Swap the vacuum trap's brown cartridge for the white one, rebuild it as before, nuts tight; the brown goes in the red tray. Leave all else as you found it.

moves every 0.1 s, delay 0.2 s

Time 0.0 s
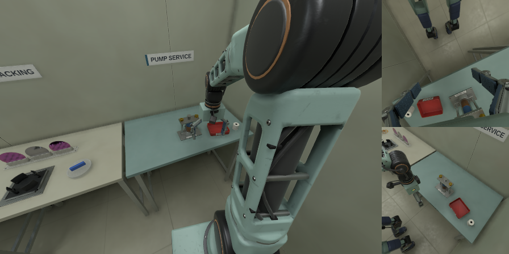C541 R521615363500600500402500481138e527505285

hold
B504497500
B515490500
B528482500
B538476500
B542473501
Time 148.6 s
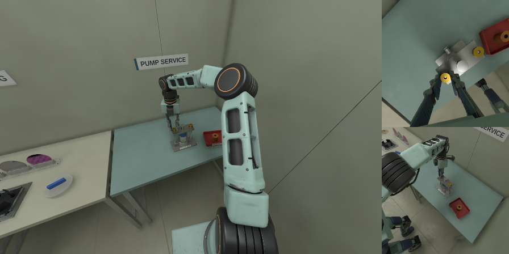C541 R473629396500600500599500488027e531537334

R500501500500552499500
R500501500500552499500
R500501500500553499500
R500501500500553499500
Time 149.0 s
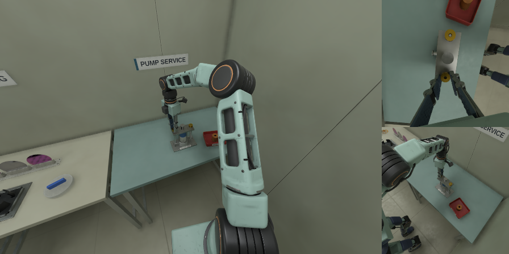C541 R472630396500600500562500421027e526534331

R500501500500552499500
R500501500500552499500
R500501500500553499500
R500501500500552499500
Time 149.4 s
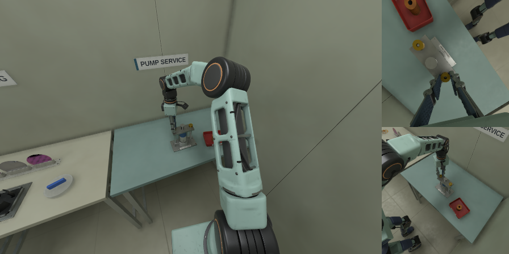C541 R473630396500600500488500401027e521531328

R500501500500553499500
R500501500500553499500
R500501500501553499500
R499501500501552499500
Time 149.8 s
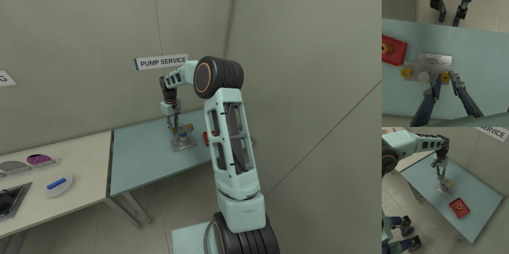C541 R473630396500600500421500439027e515529326

R499501500500551499500e491499496
R499501500500552499500
R499501500500552499500
R499501500500552499500
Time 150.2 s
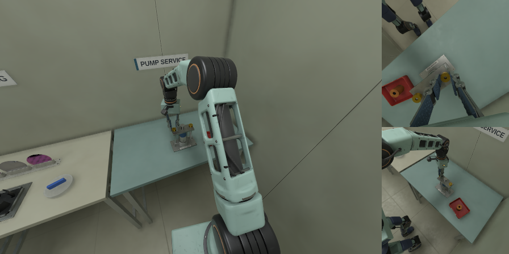C541 R472630396499600500401500512027e511528324

R499501500500553499500
R499501500500552499500
R499501500500551499500
R499501500500552499500
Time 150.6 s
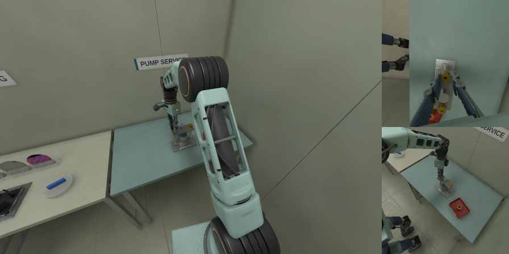C541 R472630396499600500438500579027e506527321

R499501500500552499500
R499501500500553499500
R499500500500549499500
R499500500500531500500
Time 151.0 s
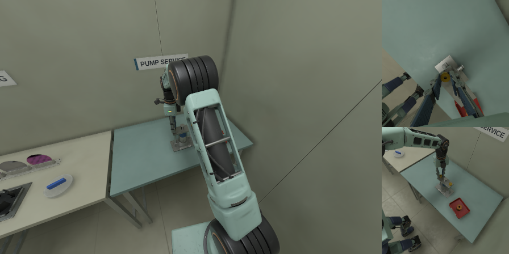C541 R472630396500600500512500599027e500527319

hold
hold
R499500500500500500500
hold
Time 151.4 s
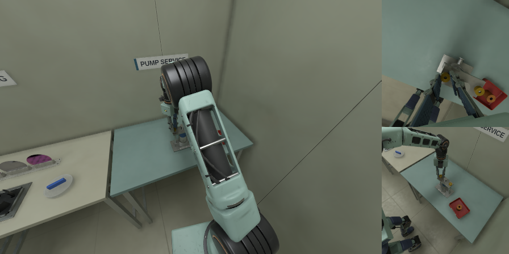C541 R472630396500600500547500588027e497528318

hold
R499500500500476500510
R499500500500453500500
R500500500499444500500
R501500500499443500500
R501500500500444500500e516500506
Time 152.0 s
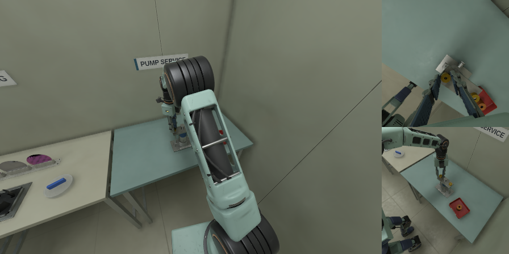C541 R472630396500600500516500599037e499528318

R501500500500444501500
R501500500499445501500
R500500500499445500500
R499501500500444500500
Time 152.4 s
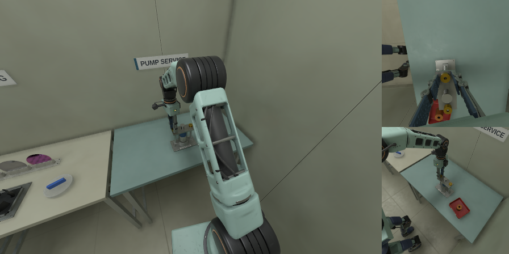C541 R472629396500600500436500577037e506527321

R500500500500445500500
R501500500500445500500
R500500501499445500500
R500500500499444500500
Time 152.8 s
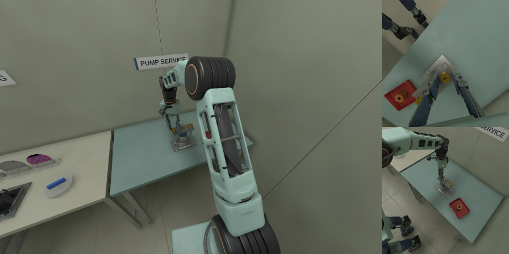C541 R472630396501600500400501505037e510528323

R500500500499444501500
R501500499499444501500
R501501500500444500500
R500501500500445500500e515505508
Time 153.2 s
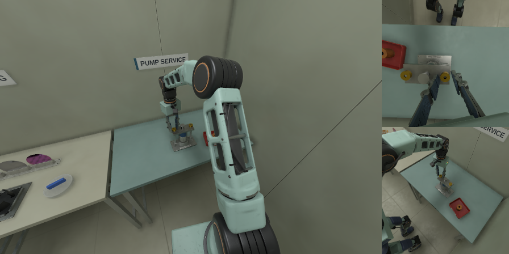C541 R472629396500600500429500429037e516529326

R500500500500444500500
R500500501500445500500
R500500500499445500500
R500500500499444500500
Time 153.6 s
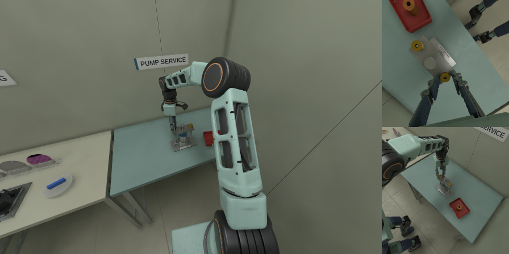C541 R473630396500600500506500400037e522531329

R500500501500444501500
R500500500500444501500
R501500500500452500475
R500500500500491500500
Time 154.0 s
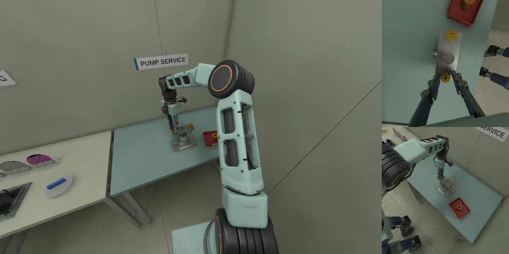C541 R472630396500600500578500437037e527534331

R499500500500532500500
R500499500500552499500
R500499500500557500500e489494494
R500499500500556500500
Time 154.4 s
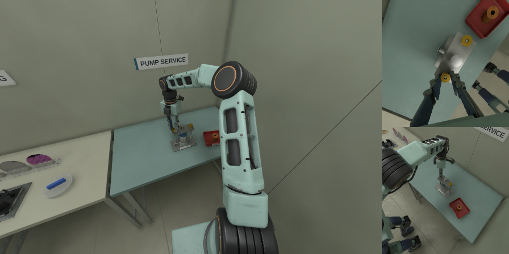C541 R473630396500600500587500451027e528534332

R499499500500555499500
R499499500501556499500
R499499500501556499500
R499499500500555500500
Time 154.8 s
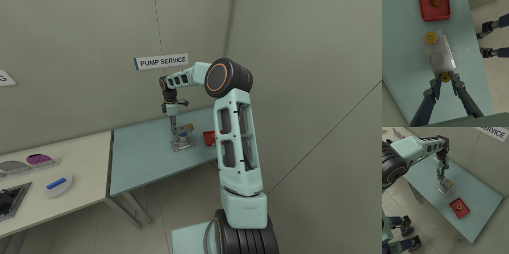C541 R473630396500600500521500402026e522532329

R499499500501555500500
R499499500501555499500
R499499500501556499500
R499499500501556499500e490497495
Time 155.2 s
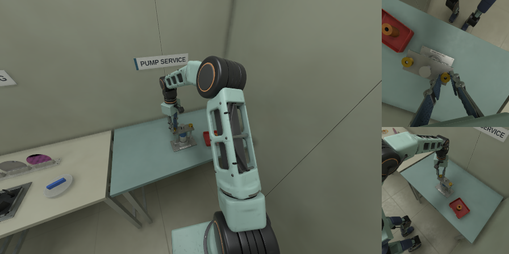C541 R473630396500600500442500419026e517529326

R499499500501556499500
R499499500501555499500
R499499500501555499500
R499499500500556499500
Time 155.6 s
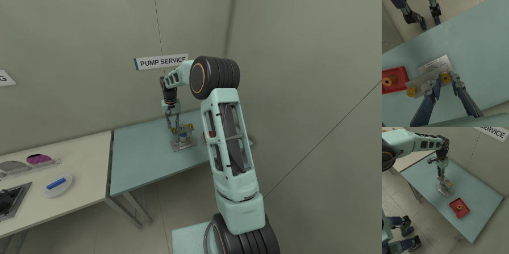C541 R472630396500600500401500489026e512528324

R499499500500556499500
R499499500500555499500
R499499500500556499500
R499499500500556499500
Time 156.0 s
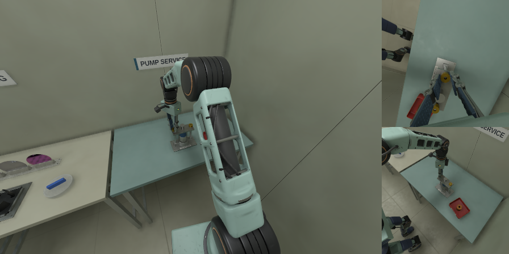C541 R472630396499600500425499566026e507527321

R499499500500556499500
R499499500500556499500
R499499500500552500500
R499499499500532500500
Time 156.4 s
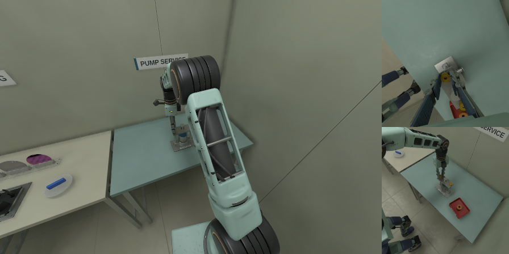C541 R472630396500600500499500600026e501527319

R499499499500512500500
hold
hold
R499499499500476500510
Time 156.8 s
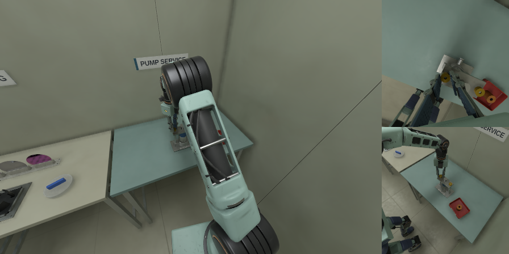C541 R472630396500600500547500588026e497528318

R500499499500453500500
R500499499499443500500
R501501500499444500500
R501501500500444500500
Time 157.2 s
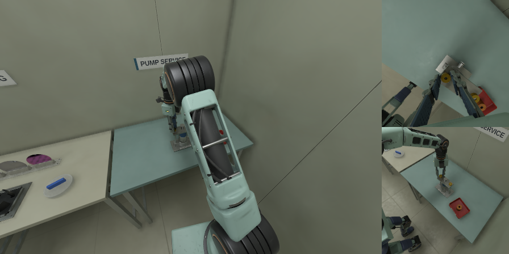C541 R472630396500600500516500599037e499527318

R501501500500445500500e516500506
R501500500499445500500
R501500500499445500500
R499500500500444500500
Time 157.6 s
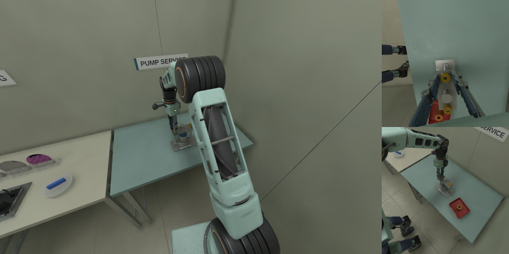C541 R472630396500600500437500577037e505527321

R500500500500444501500
R500501500499445500500
R501501500499444500500
R500500500500444500500
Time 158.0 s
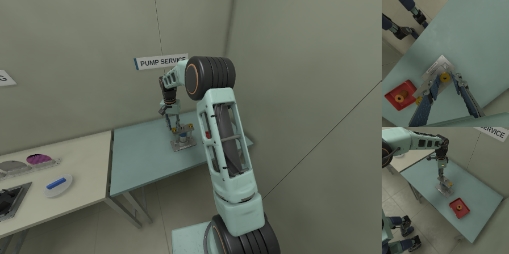C541 R472630396500600500400500505037e511528323

R500499500500445501500
R500500500499444500500
R500501500499445500500
R500500500500445500500
